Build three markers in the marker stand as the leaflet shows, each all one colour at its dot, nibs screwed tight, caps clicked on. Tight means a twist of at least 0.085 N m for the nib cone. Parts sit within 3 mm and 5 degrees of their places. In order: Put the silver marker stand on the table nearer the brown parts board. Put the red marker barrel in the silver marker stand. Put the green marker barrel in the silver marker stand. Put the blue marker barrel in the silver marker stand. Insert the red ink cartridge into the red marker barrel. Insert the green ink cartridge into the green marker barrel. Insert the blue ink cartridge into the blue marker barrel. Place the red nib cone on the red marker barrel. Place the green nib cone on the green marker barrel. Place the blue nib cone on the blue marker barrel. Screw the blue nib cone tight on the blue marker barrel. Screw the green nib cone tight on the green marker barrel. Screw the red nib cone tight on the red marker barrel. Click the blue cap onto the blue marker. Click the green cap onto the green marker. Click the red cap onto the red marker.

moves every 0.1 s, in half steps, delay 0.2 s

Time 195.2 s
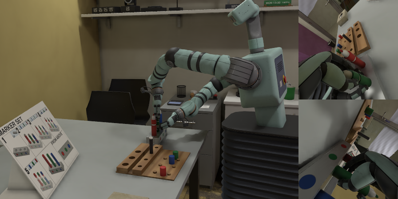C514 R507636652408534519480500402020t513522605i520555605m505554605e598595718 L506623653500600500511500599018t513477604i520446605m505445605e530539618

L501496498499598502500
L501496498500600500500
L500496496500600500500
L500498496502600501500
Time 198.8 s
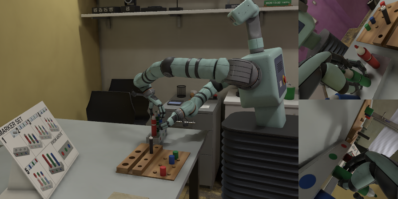C514 R507636652408534519480500402020t513522605i520555605m505554606e598595719 L506623653500600499409500542038t513486605i520435605m505435606e522552609

L504496497502402501500
L503496499502400501500
L503496499502398501500
L503496499504400502500
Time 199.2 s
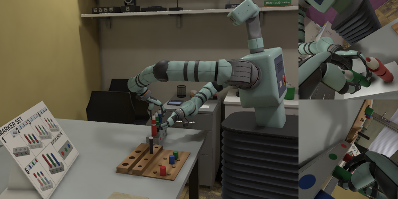C514 R507636652408534519480500402020t512522605i520554605m505554606e598595719 L506623653500600498406499467038t513486605i520435605m505435606e514553588

L504494500504400502500
L504494500504400502500
L504496500504406502500e504460459
L506494501504444500500
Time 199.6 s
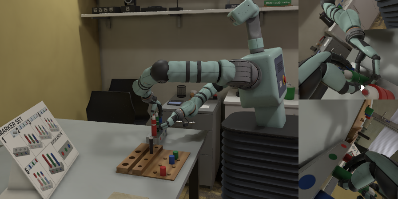C514 R507636652408534519480500402020t512522605i520554605m505554606e598595719 L506623652500600498456498410038t513486605i520435605m505435606e513548570

L507494504504484500500
hold
hold
hold
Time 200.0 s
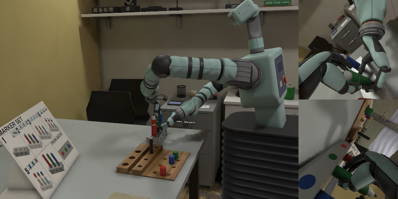C514 R507636652408534519480500402020t512522605i520554605m505554606e598595719 L507623653501600500481500402038t513486605i520435605m505435606e514544568

hold
hold
L504496500
hold
Rt502514496m500492497
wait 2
Lt499494500i500505500m501506500
hold
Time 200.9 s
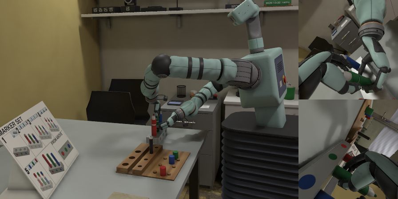C514 R507636652408534519480500402020t513521604i520554605m505554606e598595719 L507623653500600500480500402038t513486605i520435605m505435606e514544568

Lt500494500i500505500m500506500
Lt500495500i500505500m500506500
Lt500495500i500505500m500506500
Lt500495500i500505500m500506500
